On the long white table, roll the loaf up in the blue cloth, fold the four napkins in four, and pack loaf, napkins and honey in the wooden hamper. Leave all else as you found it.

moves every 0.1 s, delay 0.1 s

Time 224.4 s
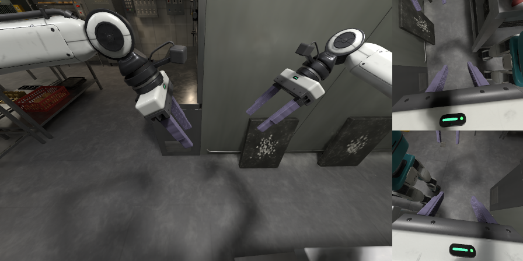C546 R552579339440579488492509599086e621544281 L497577318540591503508500400062e400521287 E500545

R501500499 B500500463
B500500457
B500500451
B500500446
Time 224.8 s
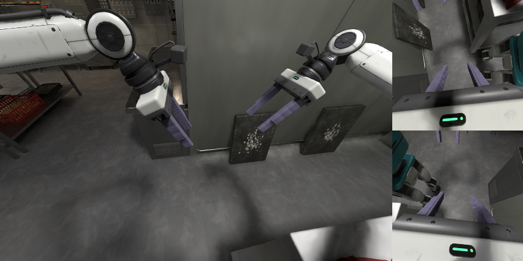C546 R552579339439579488492509599086e621545282 L498577318540591503508500400062e400521286 E500545

B500500441
R501500500 B500500436
L501500500 B500500432
R501500500500501500500 B500500429
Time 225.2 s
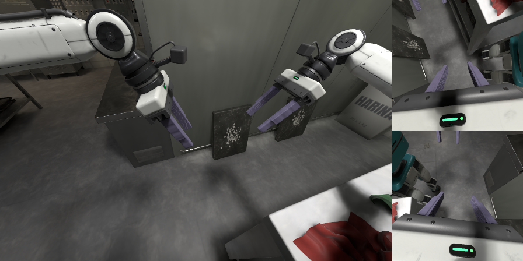C546 R552579339439579488492509599086e620545283 L498577318540591503508500400062e399521285 E500545

R500500499 B500500426
B500500423
B500500420
B500500418
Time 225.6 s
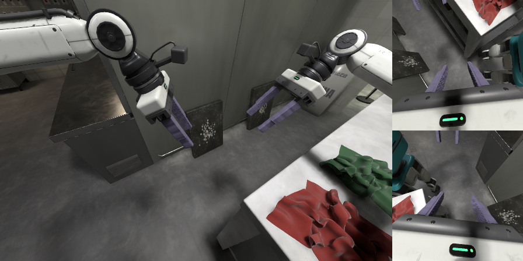C546 R552579339439579489493509599086e620545283 L498577318540591503508500400062e399521285 E500545

B500500417
B500500417
B500500417
B500500417
